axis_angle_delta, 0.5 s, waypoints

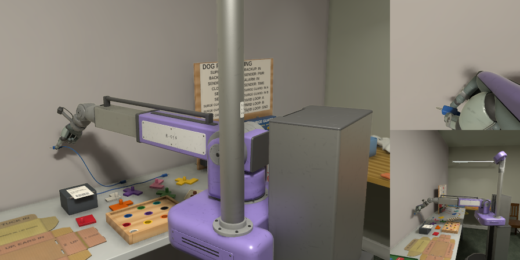R 916 48 245, 34 51 -79, 82 -58 -2, 0, tips 16 38 122, 16 61 122, 7 33 72, -8 29 65, -17 31 58. Base. Camera -456 771 626, 63 -74 -22, -76 -64 -3

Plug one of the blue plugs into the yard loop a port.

position: -2.3 -8.3 9.8; rotation: -0.01 0.06 -1.00 0.7; gripper: 0.0; thumb: 0.2 0.8 -0.3; index: 0.0 -0.7 -0.1; middle: 0.0 0.0 0.0; ring: 0.0 0.0 -0.2; little: 0.1 0.0 0.1
base: 0.0 0.0 0.0
